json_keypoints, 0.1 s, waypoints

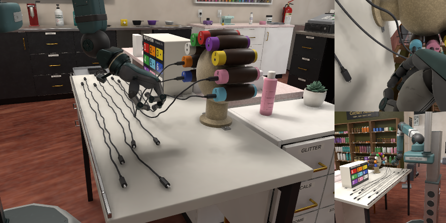R 471 -378 103, 2 -65 -76, 100 -1 3, 0, tips 18 37 106, 19 56 108, 7 43 74. Camera 254 -1036 370, 34 87 -36, 93 -36 2
{"arm": {"points": [468.9, -299.8, 194.0, 460.8, -378.2, 102.9, 480.8, -378.4, 103.5], "thumb": [17.7, 37.5, 106.3], "index": [18.6, 56.3, 108.0], "middle": [6.6, 43.2, 74.3]}}

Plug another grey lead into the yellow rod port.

{"arm": {"points": [481.5, -297.1, 137.7, 473.0, -375.3, 46.6, 493.0, -375.9, 47.4], "thumb": [17.2, 37.5, 107.1], "index": [18.5, 56.6, 108.2], "middle": [6.6, 43.1, 74.3]}}
